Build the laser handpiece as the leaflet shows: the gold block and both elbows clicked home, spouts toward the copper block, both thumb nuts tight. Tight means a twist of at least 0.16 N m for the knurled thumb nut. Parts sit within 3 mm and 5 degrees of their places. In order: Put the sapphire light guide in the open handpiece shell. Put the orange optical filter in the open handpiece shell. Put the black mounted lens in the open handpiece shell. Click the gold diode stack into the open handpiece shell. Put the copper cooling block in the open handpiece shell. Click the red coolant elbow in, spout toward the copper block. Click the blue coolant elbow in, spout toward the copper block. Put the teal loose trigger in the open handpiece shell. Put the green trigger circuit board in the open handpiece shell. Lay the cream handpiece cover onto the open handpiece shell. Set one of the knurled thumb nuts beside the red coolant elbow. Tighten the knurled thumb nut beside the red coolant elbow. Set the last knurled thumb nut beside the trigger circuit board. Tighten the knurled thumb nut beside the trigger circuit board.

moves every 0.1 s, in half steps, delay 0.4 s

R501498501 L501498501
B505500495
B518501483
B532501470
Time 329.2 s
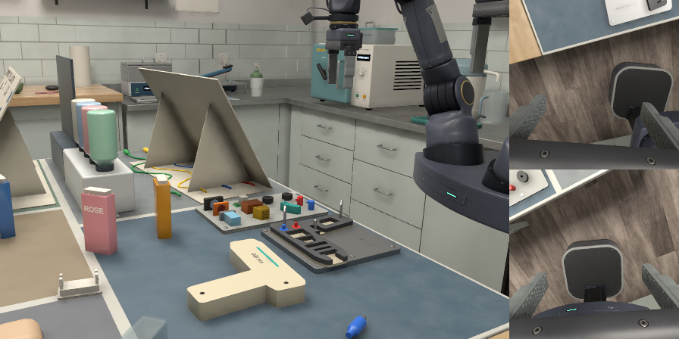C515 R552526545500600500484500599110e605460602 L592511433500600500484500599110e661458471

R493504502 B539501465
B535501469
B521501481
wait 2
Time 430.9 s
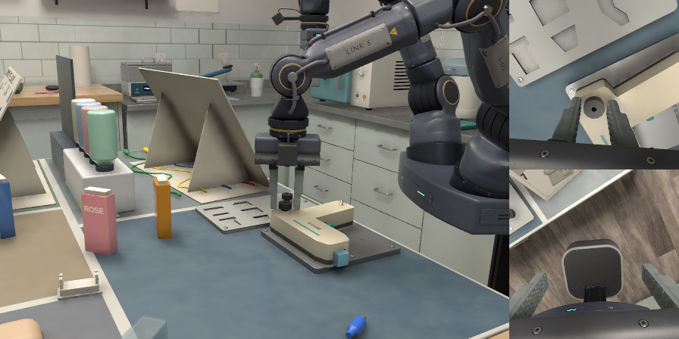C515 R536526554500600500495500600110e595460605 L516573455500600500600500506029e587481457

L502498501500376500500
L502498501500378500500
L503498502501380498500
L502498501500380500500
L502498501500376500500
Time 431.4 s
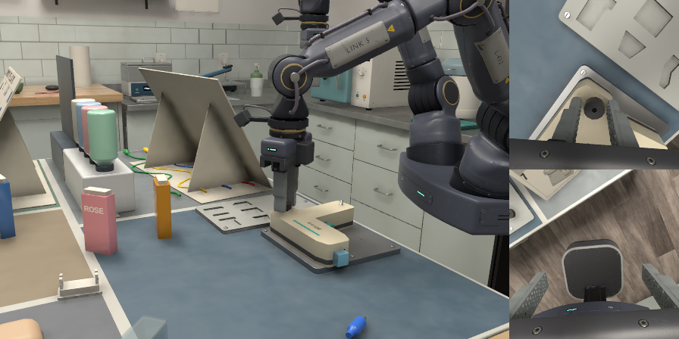C515 R536526554500600500495500600110e595461605 L515573455500600500540500592029e585479463

L503498502500378500500
L502498501500378500500
L502498501500380500500
L502498501500378500500
L502498501500380500500
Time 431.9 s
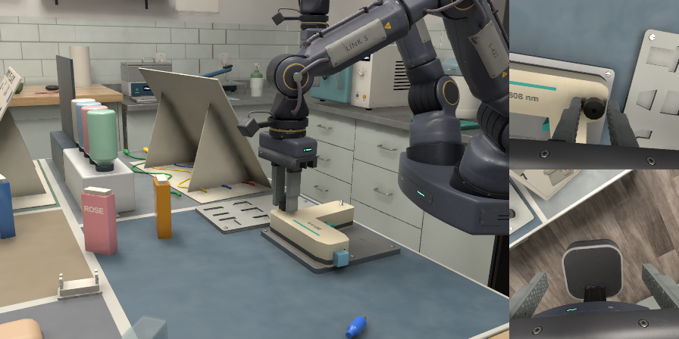C515 R536526554500600500495500600110e595461605 L515573455500600500437500578029e583477470

L502500501500380500500
L502498501500376500500
L503498502500376500500
L503498502500388500493
L503498500500428500500
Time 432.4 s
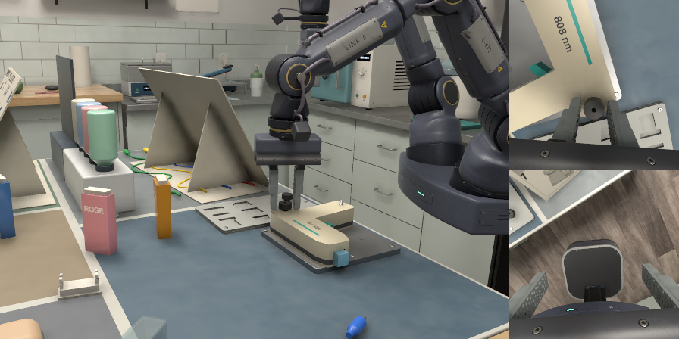C515 R536526554500600500495500600110e595461605 L515573455500600500402500481029e581476478

hold
hold
L502498501500500500493
hold
L502498501500508500493
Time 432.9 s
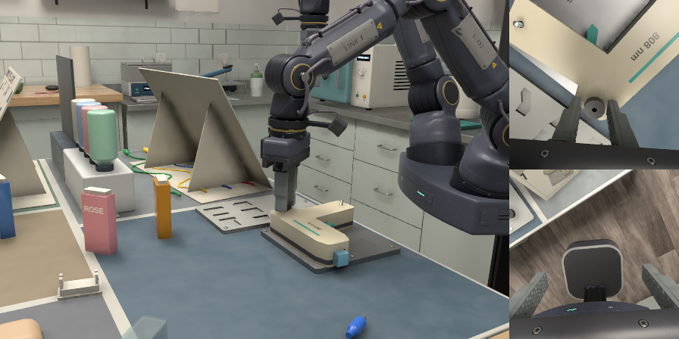C515 R536526554500600500495500600110e595461605 L516573455500600501461500408029e578477486

L502500501500548500504
L502500501500594500500
L502500501500618500500
L502500501500620500500
L502500501499622502500
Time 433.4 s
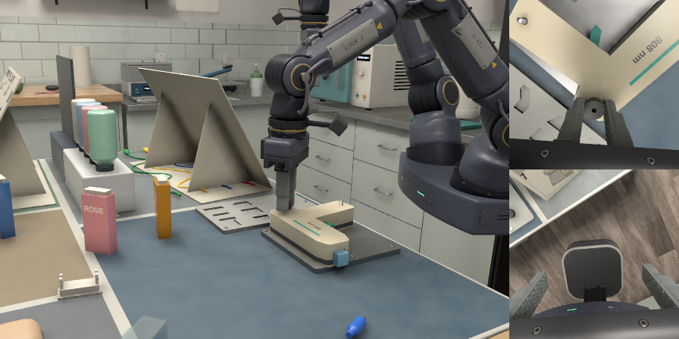C515 R536526554500600500495500600110e595461605 L516573455500600500461500408022e578477486

L502500501502622501500
L502498501502622501500
L502498501502622501500
L502498501500622500500
L502498501500622500500
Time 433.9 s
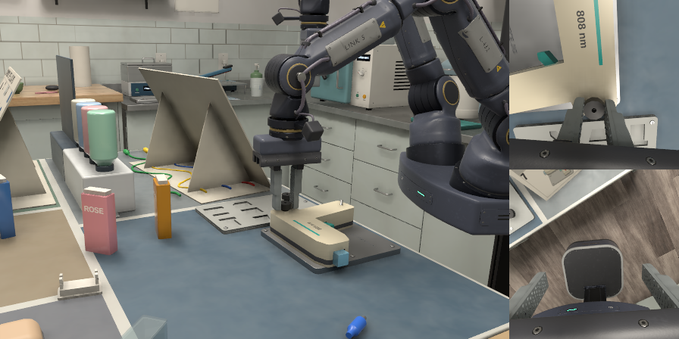C515 R536526554500600500495500600110e595461605 L516573455500600500402500480022e580476478

L502498501502622501500
L502498501502624501500
L502498501500622500500
L502498501500622500500
L502498501502624501500
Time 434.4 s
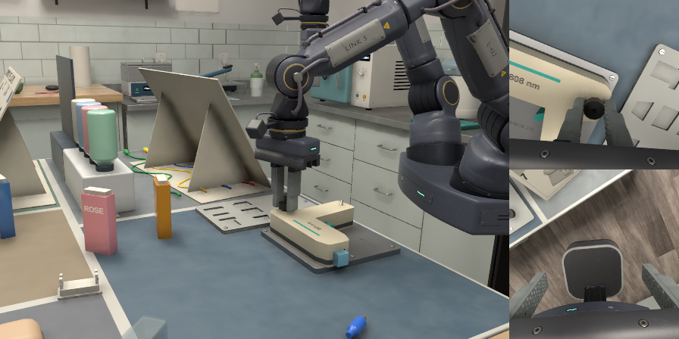C515 R536526554500600500495500600110e595461605 L515573455500600500436500577022e583477470

L503498500502624501500
L503498500502622501500
L503498500499622502500
L503498500499620502500
L503498500499624502500
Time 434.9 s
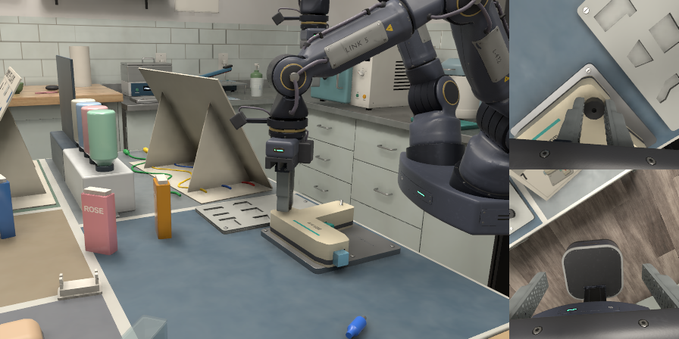C515 R536526554500600500495500600110e595461605 L515573455500600500540500592022e585479463

L503498500500624500500
L503498500500624500500
L502498501499622502500
L500498500500616503510
L500498500502572501507
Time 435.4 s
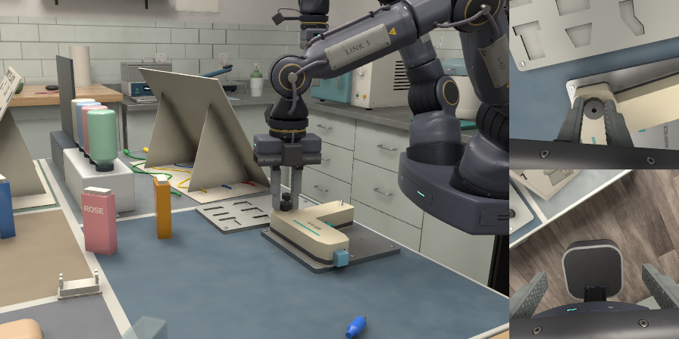C515 R536526554500600500495500600110e595461605 L515573455500600500600500508022e587481457

L500498500500530500500
hold
hold
hold
hold
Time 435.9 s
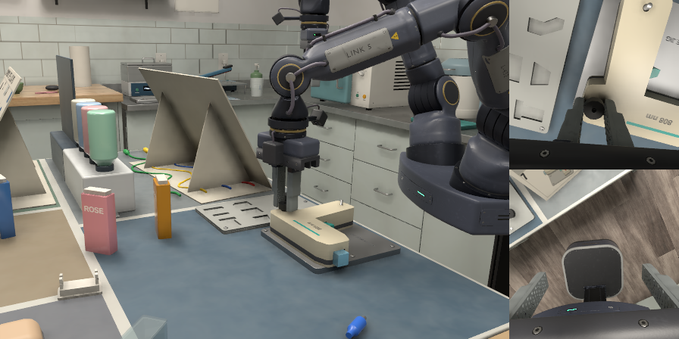C515 R536526554500600500495500600110e595461605 L516573455500600500563500422022e588484452

hold
L503498502
L503498502500492500500
L502498501500452500500
L502498501500406500500
L502498501500382500500
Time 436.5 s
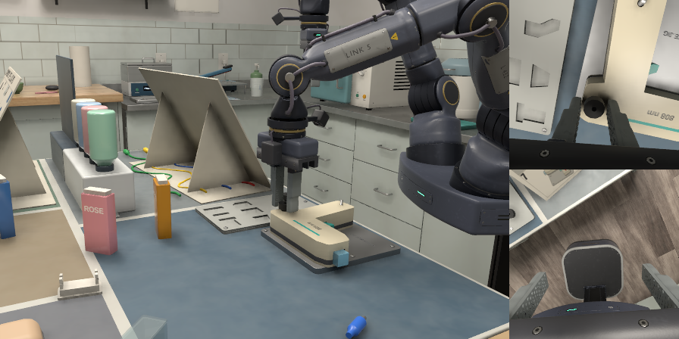C515 R536526554500600500495500600110e595461605 L515573455500600500561500421029e588485452

L503498502500378500500
L502498501500380500500
L500498503500380500500e494492518
L502498501500376500500
L503498502498378499500
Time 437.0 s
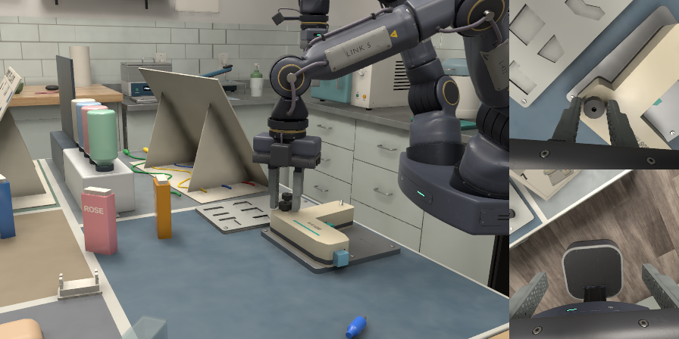C515 R536526554500600500495500600110e595461605 L515573455500600501597500475029e587483455

L502498501498378499500
L500498503500378500500
L502498501500378500500
L503498502500378500500
L502498501500376500500
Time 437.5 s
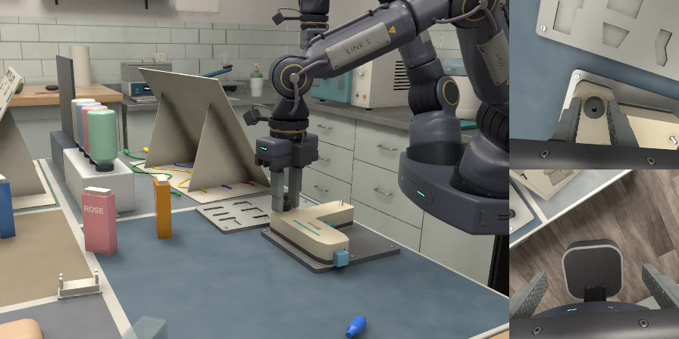C515 R536526554500600500495500600110e595460605 L516573455500600500567500574029e586480460

L502498501500376500500
L502498501500380500500
L502498501500378500500
L502498501500378500500
L502498501500380500500
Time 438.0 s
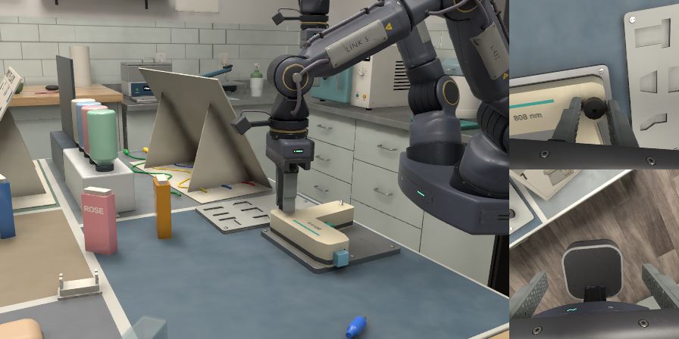C515 R536526554500600500495500600110e595460605 L515573455500600500465500594029e584477467

L502498501500378500500
L503498502500378500500
L503498502500376500500
L502498501500376500500
L502498501500378500500
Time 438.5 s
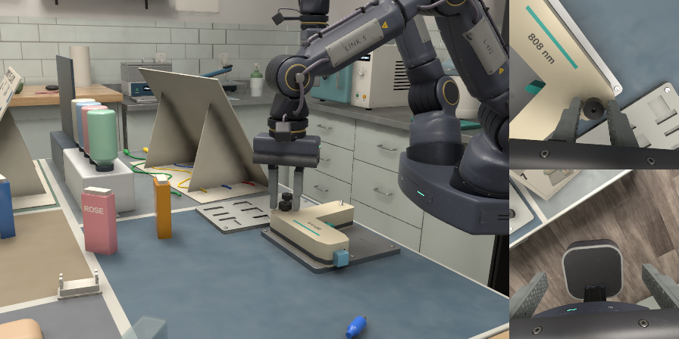C515 R536526554500600500495500600110e595460605 L515573455500600500401500513029e581476475

L503498500500386500493
L503498500500426500500
L502498501500472500500
hold
L502498501500500500493
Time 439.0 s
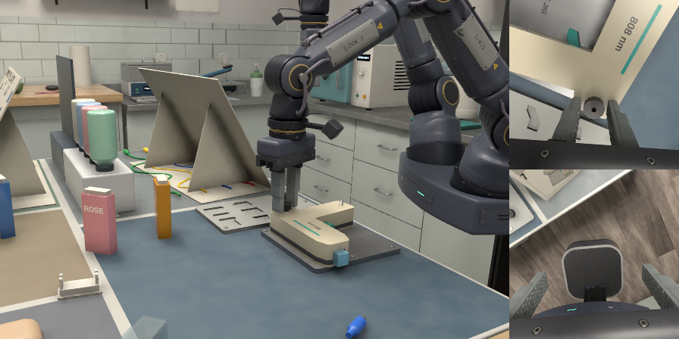C515 R536526554500600500495500600110e595460605 L515573455500600500443500418029e578476483

hold
L502498501500508500500
L502498501499548502500
L502498501499594502500
L502498501500616500500
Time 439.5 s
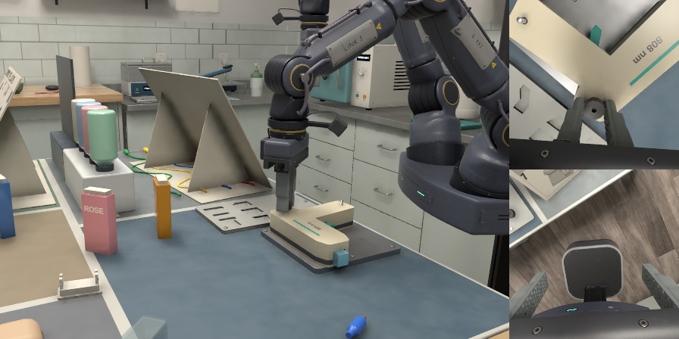C515 R536526554500600500495500600110e595460605 L516573455500600501462501407023e577477486

L502498501500620500500
L502498501502622501500
L502498501502624501500
L502498501500620500500
L502498501500620500500
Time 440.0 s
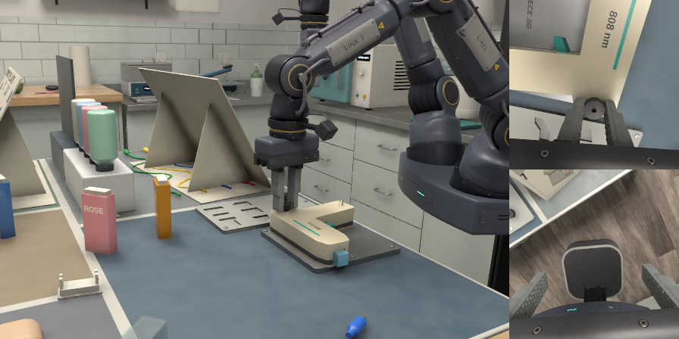C515 R536526554500600500495500600110e595460605 L516573455500600500414500449022e579476482

L502498501502622501500
L502498501502624501500
L502498501500620500500
L502498501500620500500
L502498501502624501500
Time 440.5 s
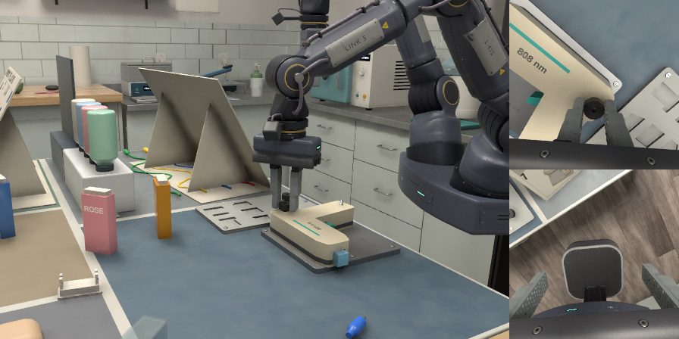C515 R536526554500600500495500600110e595460605 L515573455500600500416500554022e582476473

L502498501500622503500
L502498501499620502500
L502498501500620500500
L503498500500624500500
L503498500500622500500
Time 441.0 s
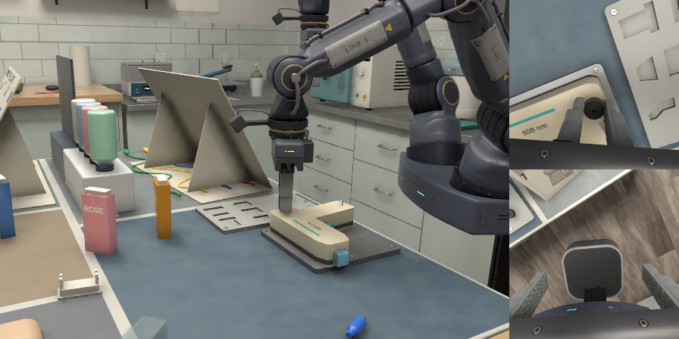C515 R536526554500600500495500600110e595460605 L515573455500600500509500600022e584478466

L503498500500622500500
L503498500500620500500
L502498501500622500500
L502498501502620501500
L502498501502622501500
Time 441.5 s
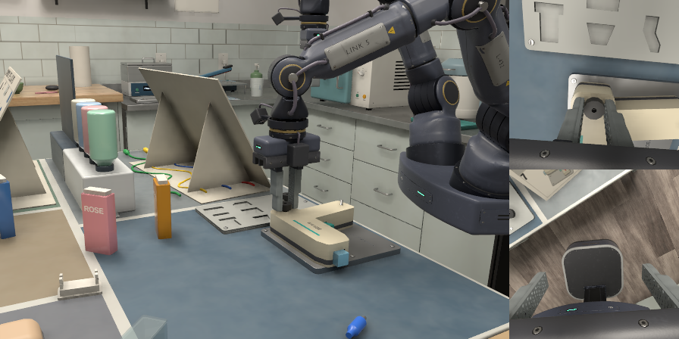C515 R536526554500600500495500600110e595460605 L515573455500600500592500539022e586480459

L502498501502614501510
L500498500499574502507
hold
hold
hold
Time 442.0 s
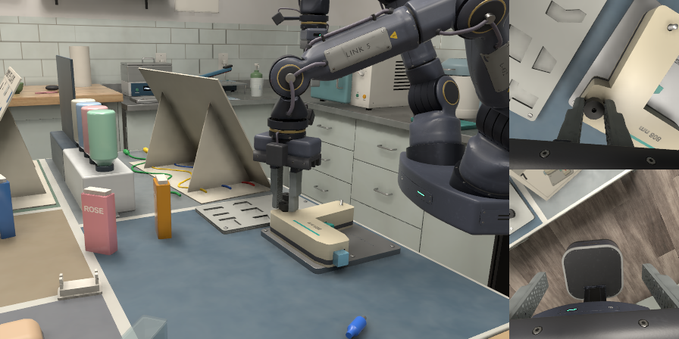C515 R536526554500600500495500600110e595460605 L516573455501600500577500436022e588484453

L503498502500500500500
L503498502
hold
hold
L502498501500450500500e499500502
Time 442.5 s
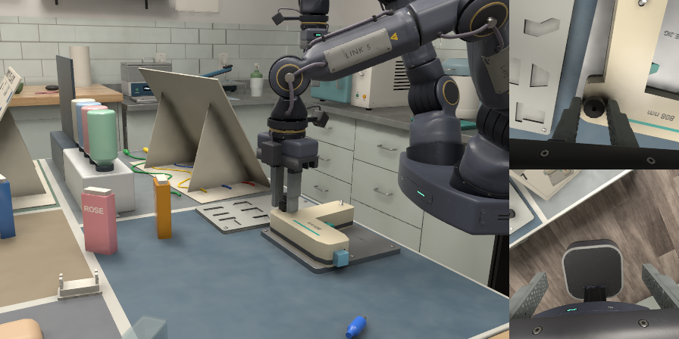C515 R536526554500600500495500600110e595460605 L515573455500600500561500421029e588485452

L502498501500402500500
L502498501500378500500
L503498502500378500500
L503498502500380500500
L503498502500378500500
L500498503500378500500
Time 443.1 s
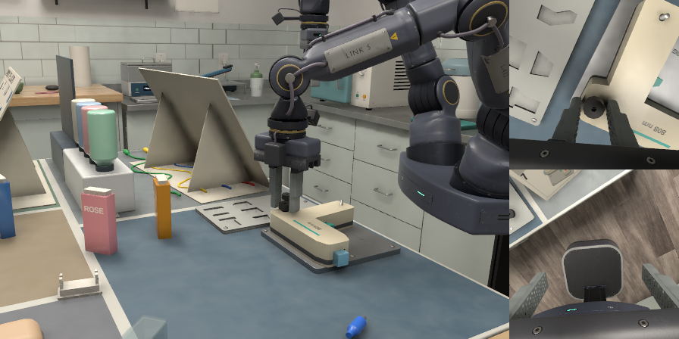C515 R536526554500600500495500600110e595460605 L515573455500600500584500445029e588484453

L502498501500376500500
L502498501500380500500
L502498501500380500500
L502498501500378500500
L502498501501376498500
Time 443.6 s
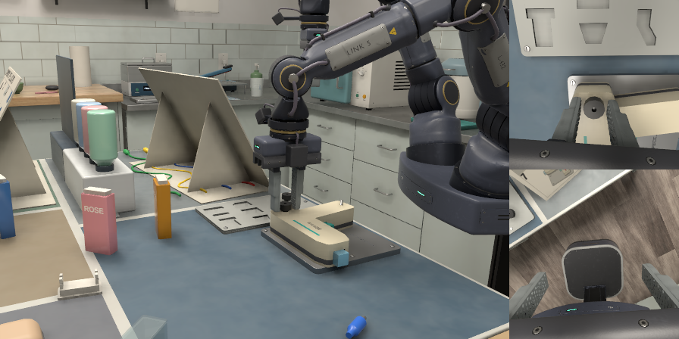C515 R536526554500600500495500600110e595460605 L516573455500600500587500549029e586480459

L503498502501380498500
L502498501500380500500
L502498501498380499500
L502498501500378500500
L502498501500380500500
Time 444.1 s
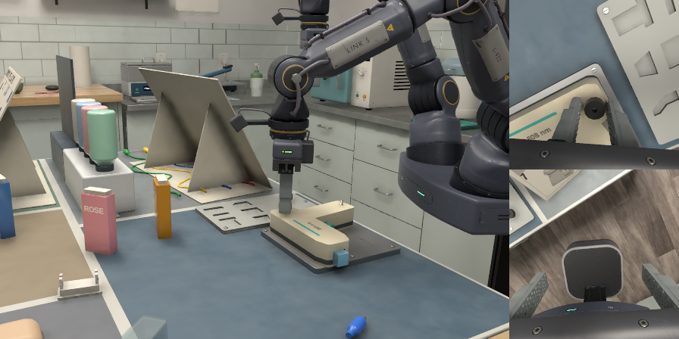C515 R536526554500600500495500600110e595460605 L515573455500600501497499600029e585478465

L503498502500378500500
L503498502500378500500
L502498501500378500500
L502498501500380500500
L502498501500378500500
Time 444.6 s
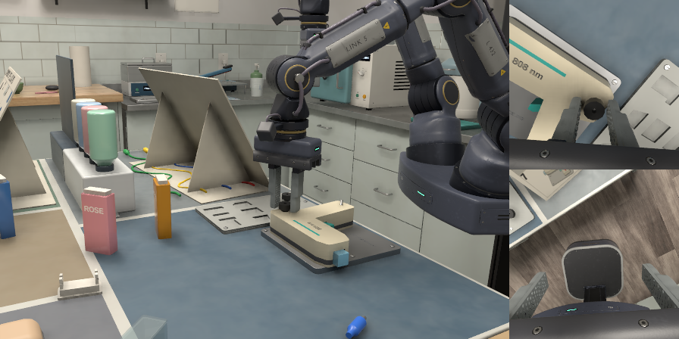C515 R536526554500600500495500600110e595460605 L515573455500600500410500544029e582477473

L502498501500380500500
L502498501500388500493
L502498501500426500500
L502498501500472500500
hold
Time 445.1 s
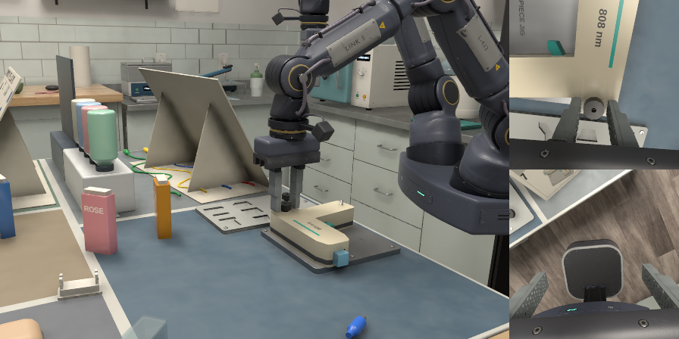C515 R536526554500600500495500600110e595460605 L515573455500600500420500440029e579476481

hold
L503498500500502500493
hold
L503498500500500500500
L502498501500508500500
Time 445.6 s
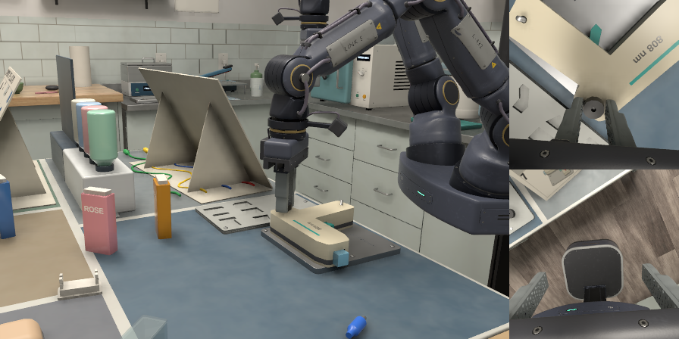C515 R536526554500600500495500600110e595460605 L515573455500600500463500407023e577477486

L502498501500548500500
L502498501500592500500
L503498500500616500500
L503498500500622500500
L503498500499624502500
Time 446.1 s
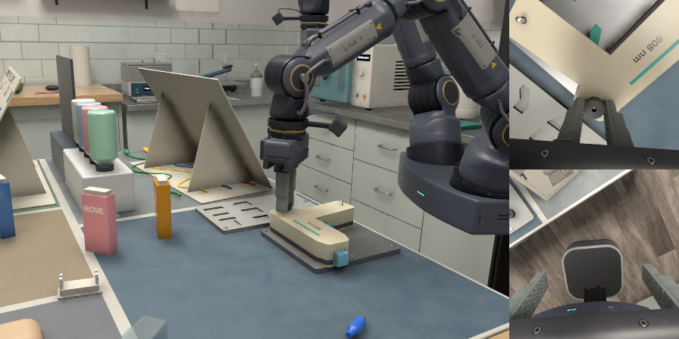C515 R536526554500600500495500600110e595460605 L515573455500600500461500408022e578477486

L503498500500622503500
L502498501502622501500
L502498501500622500500
L502498501500620500500
L502498501500622500500
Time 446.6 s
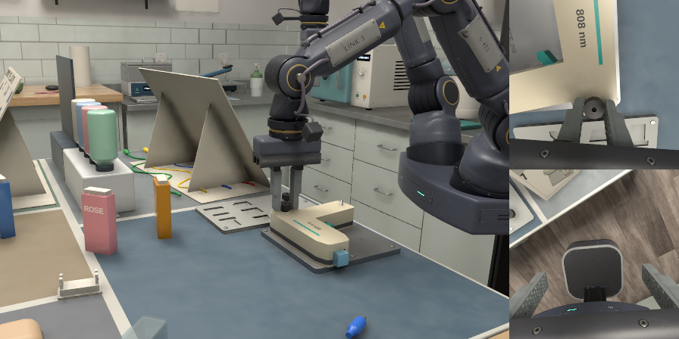C515 R536526554500600500495500600110e595460605 L515573455500600500402500480022e580476478

L502498501502622501500
L502498501502622501500
L502498501500620503500
L502498501500624503500
L502498501500620500500
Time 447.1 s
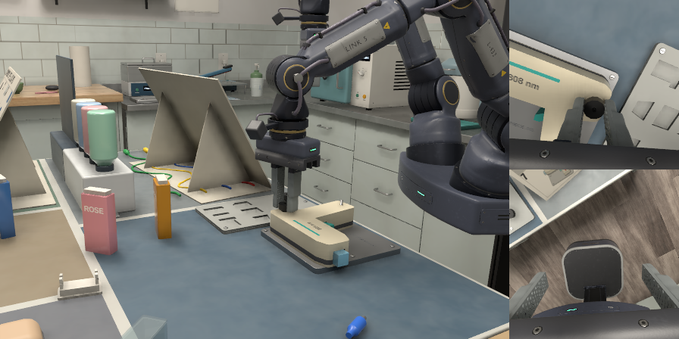C515 R536526554500600500495500600110e595460605 L516573455500600500437500577022e583477470

L502498501500620500500
L502498501500620500500
L502498501500624500500
L502498501500624500500
L502498501502620501500
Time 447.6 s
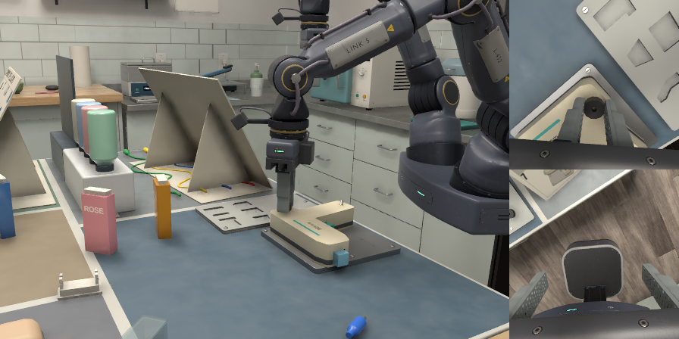C515 R536526554500600500495500600110e595460605 L516573455500600500540500592022e585479463

L502498501502622501500
L502498501500622500500
L502498501499622502500
L502498501500614503500e506518472
L502498501502576501500
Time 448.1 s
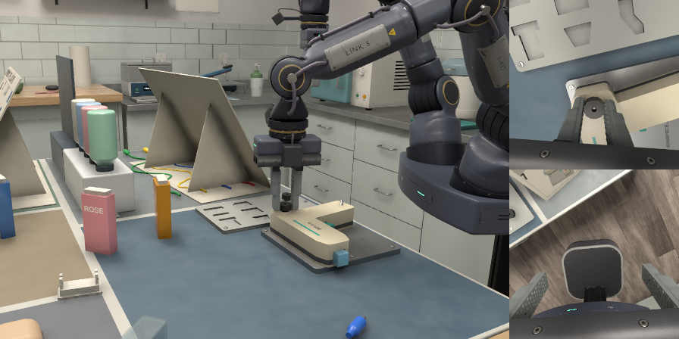C515 R536526554500600500495500600110e595460605 L515573455500600500600500507022e587482457

L502498501500530500504
hold
L503498502
hold
hold
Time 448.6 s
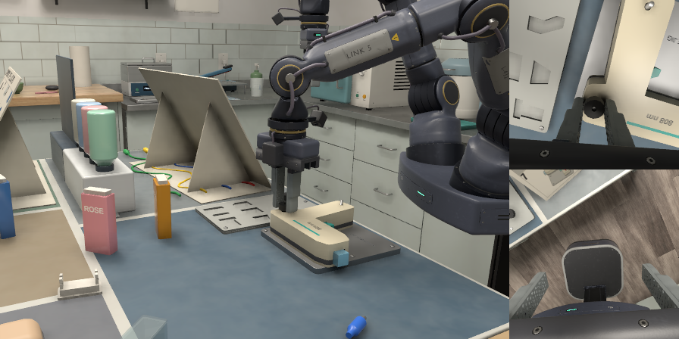C515 R536526554500600500495500600110e595460605 L515573455500600501564501423024e588485451

hold
hold
L503498502500500500510
L503498502500500500507
hold
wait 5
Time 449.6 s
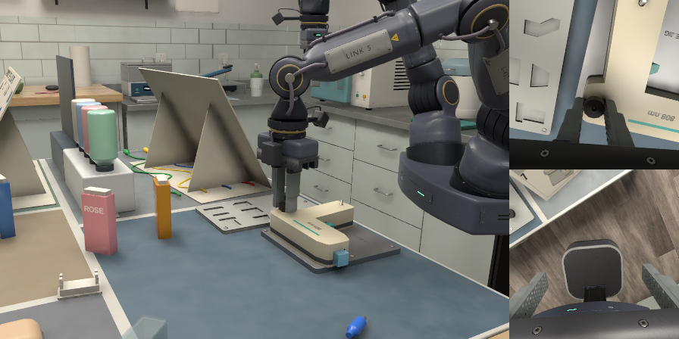C515 R536526554500600500495500600110e595460605 L515573455500600500561500421029e588485451

L502482501
L502464504500494500507
L503458522500466500500
L507466543500432500500
L509480560500406500500
L507490566500394500500
L507498569500390500500
L509498567500388500500
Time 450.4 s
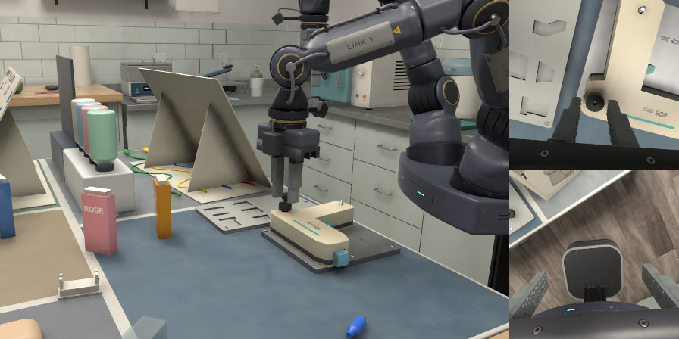C515 R536526554500600500495500600110e595460605 L515568456500600500568500427030e590483452

L510498569500386500500
L509498567501388498500
L507498569501390498500
L507498569500388500500
L510498569500388500500
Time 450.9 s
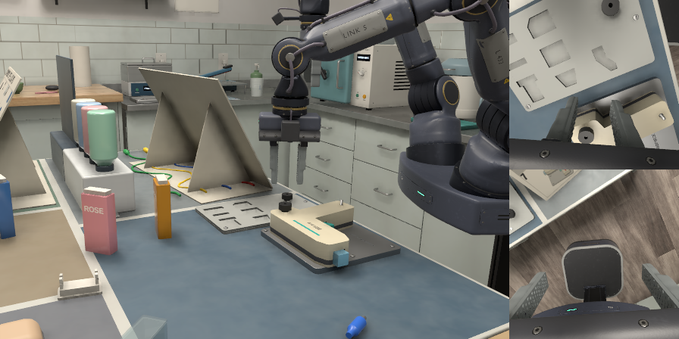C515 R536526554500600500495500600110e595460605 L517566473499600500599500511037e589476463

L509502567500390500500
L508518562501400498500
L507536553501412498500
L504544531500446500500
L503544512500478500500
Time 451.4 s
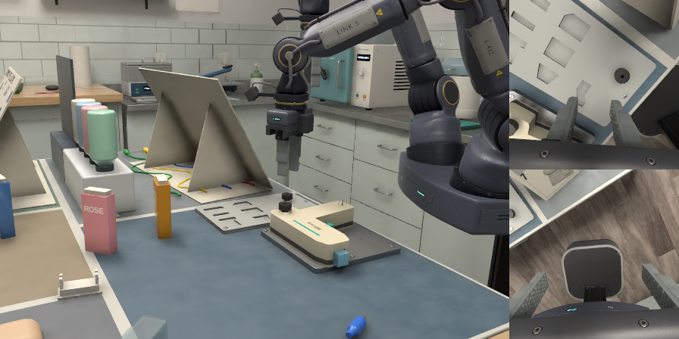C515 R536526554500600500495500600110e595460605 L519565490500600500544500590037e588471475

L503528502
hold
hold
hold
L500514497499498502500
